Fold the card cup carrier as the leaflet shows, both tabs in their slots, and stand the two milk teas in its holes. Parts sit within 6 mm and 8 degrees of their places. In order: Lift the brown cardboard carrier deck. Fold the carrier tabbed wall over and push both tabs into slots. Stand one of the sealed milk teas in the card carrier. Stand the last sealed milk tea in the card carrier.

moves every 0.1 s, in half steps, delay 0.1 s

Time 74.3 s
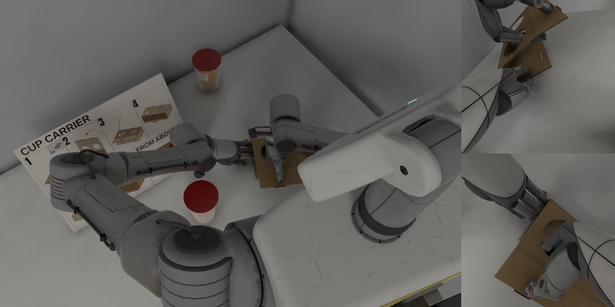C562 R531775382512575435488567574030t513515634i526561637m507561635r489560631e613733372 L494793394495600499406495465041t530396601i529345604m505331605r483345603e423692335

R499498496508496503500m500495500r500496500e507492509 Lm502519519r492495494
R501500496508498503500t501509500m499500500r500496500 Lm502520520r492495494
R501500496509498503500t503524496i497485495m499498498r500496500 Lm502522521r491495494
R501500496511498504500t504540489i495477490m499494495r500495498 Lm502523522
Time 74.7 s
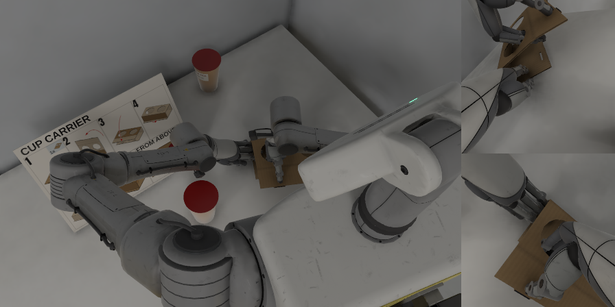C562 R531776383511577437488564576028t513516635i526562637m506557635r489556632e615731374 L494793394495600499406495465041t530396601i529345604m505331606r482343603e423692335

R499500504520498505500t506550482i494471486m500490494r500492496 Lm502523522r492496495
R496500511532498507500t505544484r500492496 Lm502524522
R495500513537496509500t503536486i493481492m500493498r500494497
R497502514539498509500t502532486i495482492m499494498r500495498 Lr495497496
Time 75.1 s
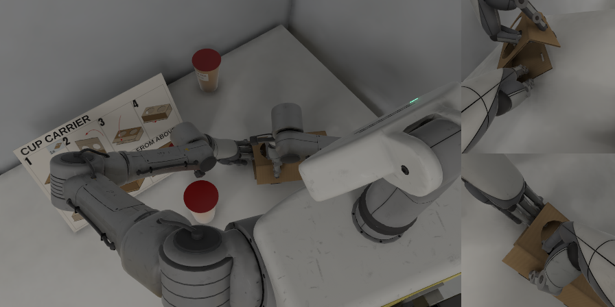C562 R531777385510585449486552584000t516535632i523549632m506550630r489550629e616731373 L495793395496600500406496465040t530396601i529345604m506334610r478342602e424691335

R499504516537500509500t502533486i495480491m499492498 Lm501522519r496497496
R496504518535500508500t501533485i494480489
R496504518535500508500t501533485 Lm500522519r497497497
R498504518535500508500t500531486i495483491m500495497 Lr498498497
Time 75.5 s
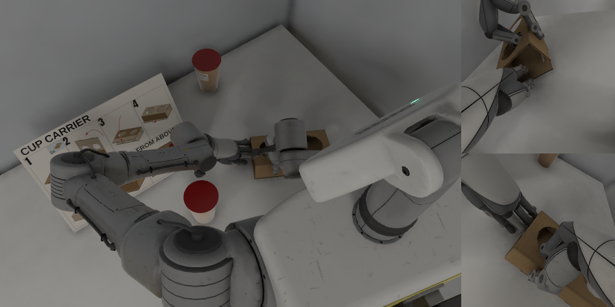C562 R530778389506595470484531594000t516534633i524548633m505547631r489547628e619732371 L495792395496600500406496465039t530396601i529345604m506335611r477341601e424691335

R497504520535500508500t498524491i497489495m500497499r500499500e510508484 Lm500521517r499499499
R496504518532500507500t498523492i497490495r500500501 Lm500520517r500502502
R499502510522500503500t497524491 Lm500519516r501503504
Rt497525491r500499500 Lr504503505
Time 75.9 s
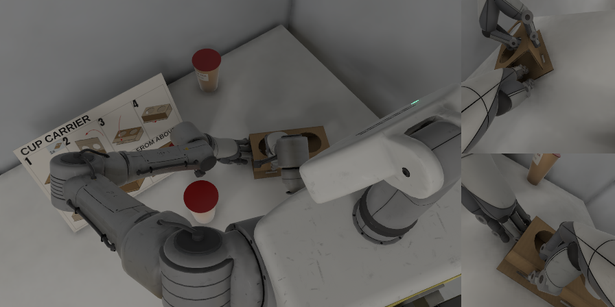C562 R529780394502600491483509598000t516532633i523547633m505546631r489547629e621733369 L495792395496600500406496465038t530396601i529345604m505337613r476340601e423691335

Rt497528489m501497498r500498499 Lm500518515r504502503
Rt498532487i497489494m501496497r500497499 Lm499517515
R499500502t498534486m500495497 Lm499517514
R499508508502502501500t496528489i498492496m499496498r500499500 Lm499516514r501500500
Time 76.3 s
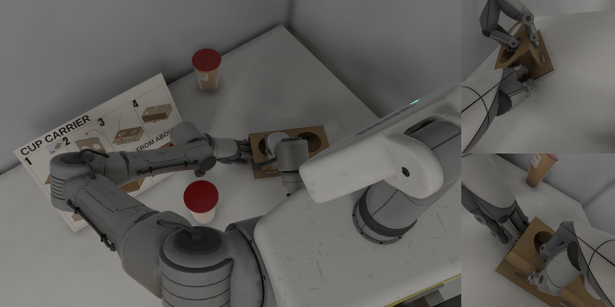C562 R529780394502600493483507598000t516533633i523547633m506547631r489547629e621733368 L495792395496600500406496465039t530396601i529345604m505336612r480343605e423691335

R499516516502506501500t495523492i499495498m499497498r500498499 Lm499516514
R497522514t493520493i499497499 Lm499515514
R500522506t493518494i499499499r500498499 Lm499515513
R500522500500502500500t492517494i500501500m501498499r500499500
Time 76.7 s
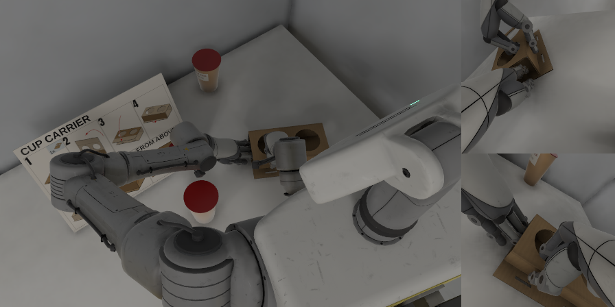C562 R528782397502600494485507599000t516532633i524546633m505546630r489547629e620733368 L495792395496600500406496465039t530396601i529345604m505336612r481343605e423691335

R500524500t492516495r500501500 Lm500514513
R503520499t492515496m500499500
Rt492515496
Rt493515496r500502501 Lm500514513
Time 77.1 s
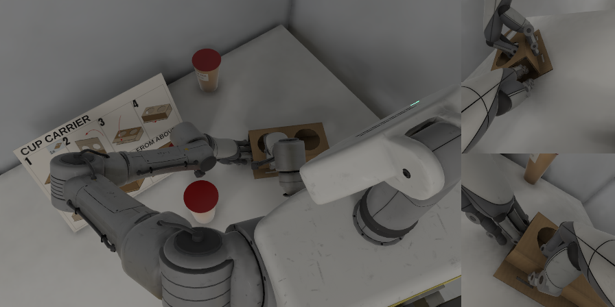C562 R528784397501600494485507599000t516532633i524546633m506546630r489548629e620734368 L494792395496600500406496465039t530396601i529345604m505335611r481343605e424691335

Rt493514496m500498499
R503510497t493518494i500501500m500496498r500501501 Lm499514513
R501506496t495531487i498493497m500493495r500498499
R501502496t497537483i497490495m500491494r500497498 Lm499513513
R502502494498500499500t497539482m500488492
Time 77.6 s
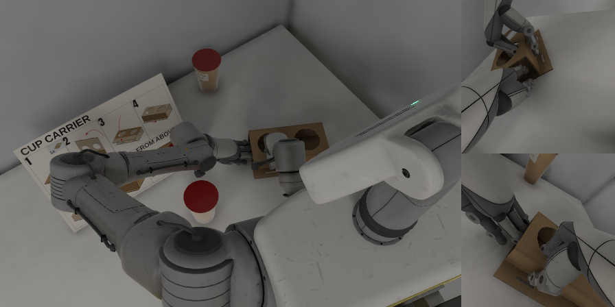C562 R528784397501600494486506599000t516532633i524546633m504546630r489548630e620734367 L494792395496600500407496465039t530396601i529345604m505335611r481343605e424691335

R503502492496500501500t496538483i496492496m499488493
R503502492494500500500t496538483i497489494 Lm499513512
R503502492494500498500t495538482 Lm499512512
R503502491494500498500t495538482i496493496
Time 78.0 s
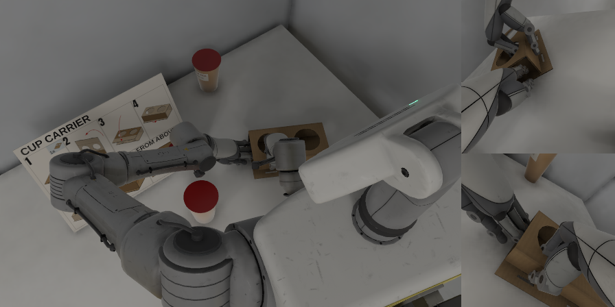C562 R528784396501600491486509599000t516533633i525546633m506546631r489548629e620734367 L494792395496600500406496465039t530396601i529345604m505335611r481343605e423691335

R503502491494500500500t495538482i497490495 Lm499513512
R503502492494502500500t494537483i497488494m498487491 Lm499512511
R503502492t494537483i498484492r500497499
R503502492496502499500t493537483i497486493 Lm499512511
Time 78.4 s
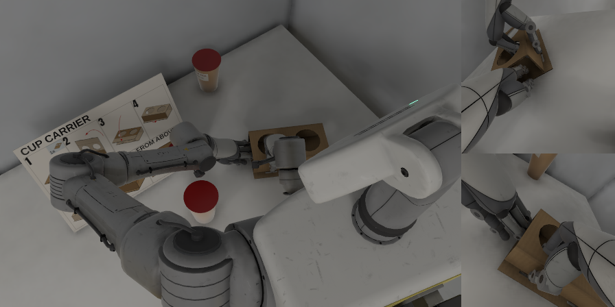C562 R529784394502599488485513598000t516534633i521548633m506547631r489548629e620734367 L494792395496600500406496465040t530396601i529345604m505335611r481343605e423691335

R503504492496500501500t493537483i497490495m498486491
R501504498502500501500t493538482m498486490e502498505
R501506503508500503500t493538482i497492496r501497498 Lm499513512
R501510503508502503500t493538482
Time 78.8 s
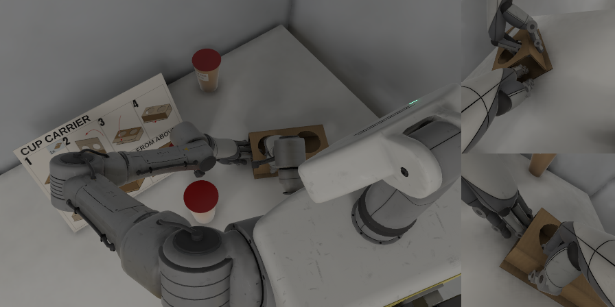C562 R529785393503599486485515598000t516533633i524546633m506546631r488547629e620734367 L494793395495600500406496465040t530396601i529345604m505335610r481343605e423692335

R502512501t493538482i497493497 Lm499513513
Rt494539482i497496498r500499499 Lm499513513
Rt494539482
R502504501t493538482i497491495 Lm500512512
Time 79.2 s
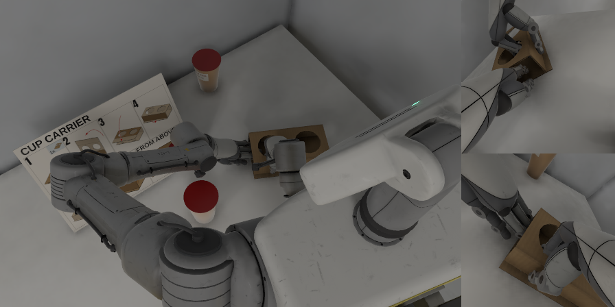C562 R529785394502599488486512598000t516533633i523546633m506546630r489547629e620734367 L494792395495600500407495465039t530396601i529345604m504335610r481343605e424692335

R502500501t493538482m498486490
R501498503t493538483i497491496
R502496501t493538482i497495497
Rt493538483i497495498m498485489r500498499
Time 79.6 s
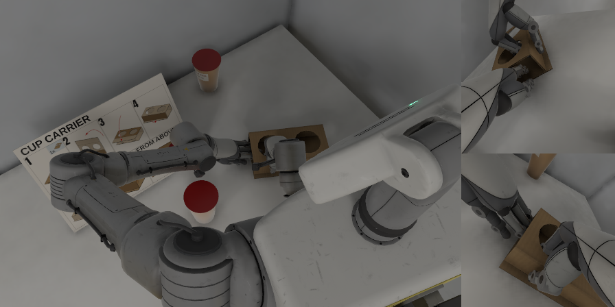C562 R529785394502599488486512598000t516533633i525547633m506546631r489547629e620734367 L494793395495600500407496465040t530396601i529345604m504334610r481343605e423692335

Rt493538483i497493497
Rt493537483i497490496
Rt493537483r500497498
Rt497528490i498494497m499488491r500498499
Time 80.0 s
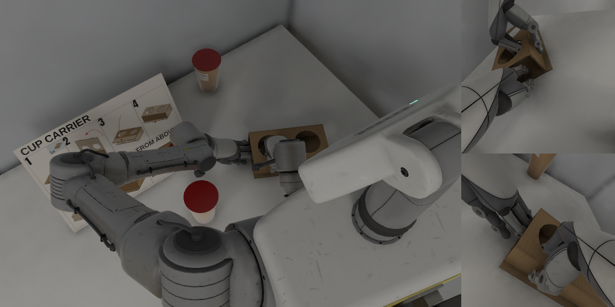C562 R529785394502599489486512598000t516534633i523547633m506546631r489548629e620734367 L494793395495600500407495465040t530396601i529345604m505334610r481343605e423692335

R500498500t497510497i501498499m499496497r500499500
Rt500499500i502500500m500501500r500501500
R502500501i501501500
Rm502501500r500502500
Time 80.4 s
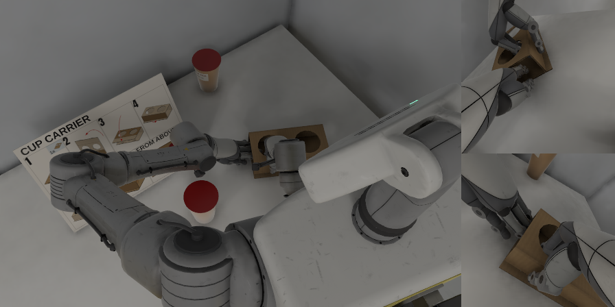C562 R529785394502599489486511598000t515531633i524548633m505548631r489548629e620734367 L494793395495600500407495465040t530396601i529345604m504334610r481343605e423692335

Rt500500499i500501501m501501500r500502500
Rt500499499i500503501m500503500r500504500
Rt499496500i501509501m500511502r500510501
Rt499492501i501517502m500515503r500515502
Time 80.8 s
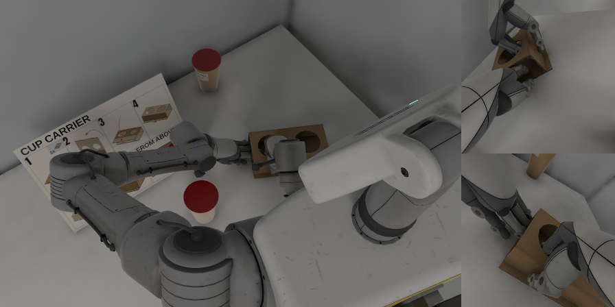C562 R529785394502599489486511598004t515530632i525550634m506550631r489551629e620734366 L494793395495600500407495465040t530396601i529345604m504334610r481343605e423692335

Rt498491502i501519502m500516503r500518502
Rt498491501i500520501m500517502r500519501
Rt498491501i499516500m500517502r500512501 Lm500513513
Rt499494500i499512500m500514501r500511500
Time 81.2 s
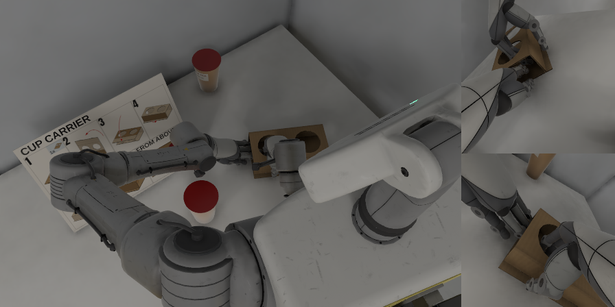C562 R529785394502599489486511598036t513520634i526572636m506571634r489573631e620734367 L494793395495600500407496465040t530396601i529345604m504334610r481343605e423692335

Rt500497500r500507500
Rt500501500
hold
Rt500502500
Rt500503500
